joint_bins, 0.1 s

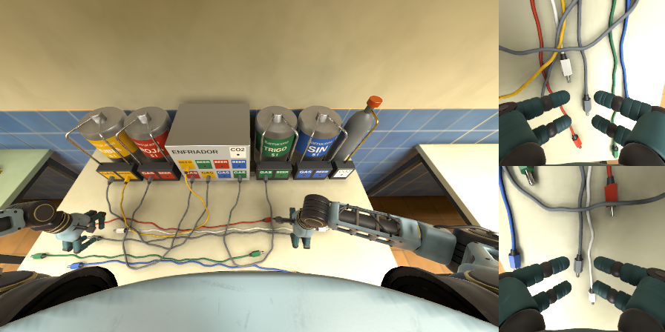R joints 24 56 -73 127 39 -80 74, 270 -174 64, 0 0 -100, 100 -6 0, 27, tips 19 -22 109, 19 21 109, -19 21 109, -19 -22 109. L joints 21 98 -74 93 99 -38 -18, 258 563 69, 0 -1 -100, -99 16 0, 27, tips 19 21 109, 19 -22 109, -19 -21 109, -19 21 109. Torso joints 868. Base. Head 0 56. Camera 123 2 716, 56 0 -83, 0 -100 0

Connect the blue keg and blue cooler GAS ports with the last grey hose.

127 128 128 128 127 129 130 61 128 128 128 128 128 128 128 128 128 128 128 128 128 126 127 123 131 128 127 61 128 128 128 128 128 128 128 128 128 128 128 128 128 128 128 128 128 128
